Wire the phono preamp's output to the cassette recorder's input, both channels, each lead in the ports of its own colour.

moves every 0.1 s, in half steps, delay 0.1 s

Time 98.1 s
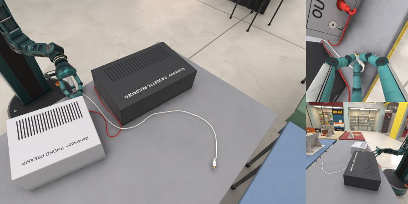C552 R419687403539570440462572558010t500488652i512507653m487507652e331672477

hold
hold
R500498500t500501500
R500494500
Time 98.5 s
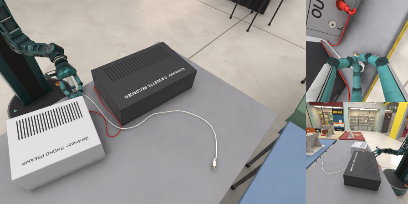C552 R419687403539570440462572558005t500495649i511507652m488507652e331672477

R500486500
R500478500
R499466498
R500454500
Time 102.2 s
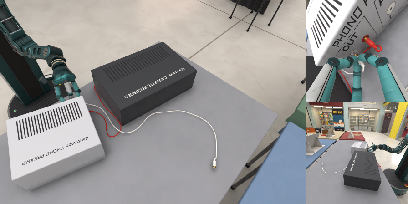C552 R422676383531569435455571554004t500495649i511507652m488507652e343666465

Rt500503499i487493493m513493493
R502498499t500509494i478488486m521488486
R503498500t500514490i472484479m528484479
Rt500512492m527484480
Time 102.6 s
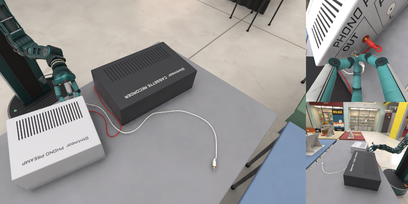C552 R422676383531569435456571554001t500499647i510506652m489506652e343666465

R503500498t500506497
R504500495t500509494i469482474m531482474
R506500491t500515488i464479466m535480467
R506500488t500516487i463479465m536479466
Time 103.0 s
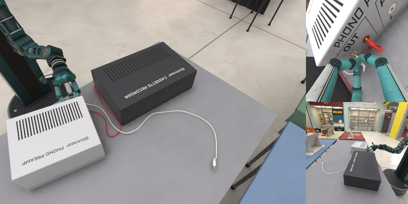C552 R423676383531569435455571554000t500502645i510506652m490506651e344666465

R508500487i463479464
R508498487m536479465
R508498487
R508500484
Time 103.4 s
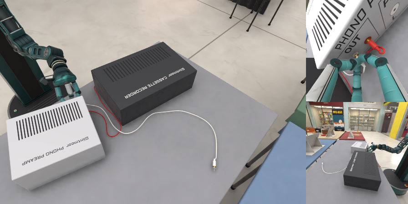C552 R423676381531569435455571555001t500503644i510506652m490506651e345665464

R508500484
hold
hold
R502498496t500510492i467481472m532482473
R500498500t500505496i473485480m526485481
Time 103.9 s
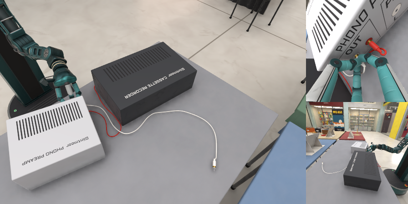C552 R424676380531570435455571555001t500503644i510506652m490506651e345664463

R500498503t500501499i479488485m521488486
R498498504t500499500i482490488m517490489
R498498504t500498502i484491491m515491491
Rt500497502i486492492m513492492
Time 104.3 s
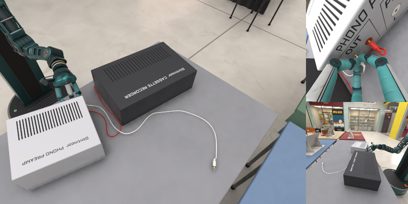C552 R424676381531569435456571554000t500501645i510506652m490506651e345665464

Rt500497502i488493492m512493493
Rt500496503i488493493m511494494
Ri489494493m510494494
Rt500493504i492496496m507496496
Rt500488505i498499498m501499499
Rt500485506i503502500m497502500
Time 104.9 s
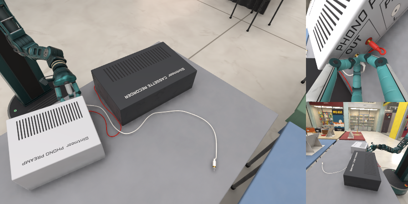C552 R424676381531569435456572554000t500499647i510506652m490506652e345665464

hold
Ri503502501m496502501
R498500501t500496501i504503501m495503501
R498494504t500496501m497502501
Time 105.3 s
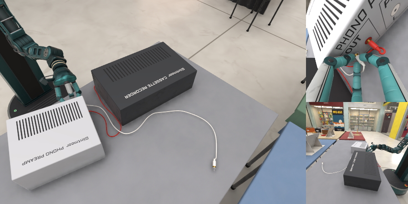C552 R423676381531569435456571554013t500486652i513508652m487508652e344665464

R494484509t500495500
R491470519t500496500
R486460525t500499500
R491472519
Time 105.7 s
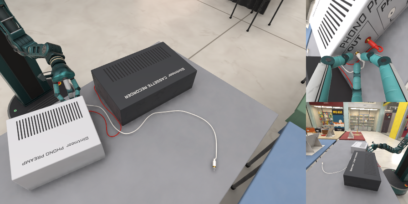C552 R422671384531569435456571554021t500481652i516509653m484509653e344666465

Rt500501500
R500500500501500502500
hold
hold
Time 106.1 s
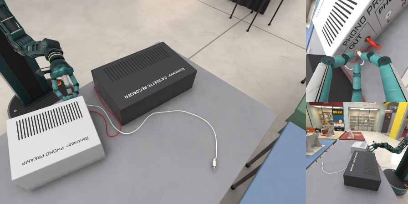C552 R421669386531569435455571554020t500481652i516509653m484509653e343666466

hold
hold
R505482504487502492500t500498500i502501500m498501500
R512464509475504486500
R515458514468502484500
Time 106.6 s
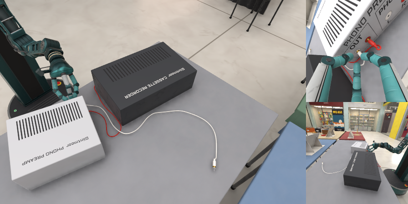C552 R421667386532566432457574552021t500481652i517510653m484509653e343666467

R514456512468498484500
R515456507469494485500
R516454501469492485500
R518458497473484487500
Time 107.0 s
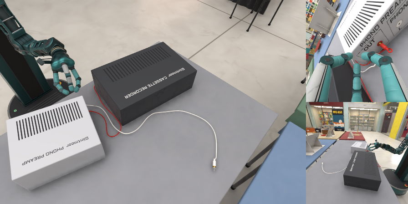C552 R425657388539546420466588533024t500479652i518510653m482510653e341668470

R517462493477478489500
R514470485484472492500
R511478482488468494500
R510484480495466496500
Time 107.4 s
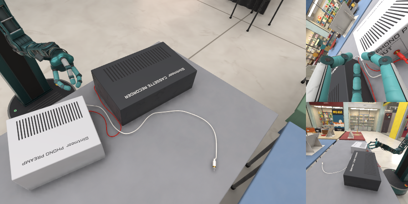C552 R429649386554529421470594514025t500479652i518510653m482510653e339668468

R509490481497464500500
R507488480498464501500
R507490480501464502500
R509492478503468508500
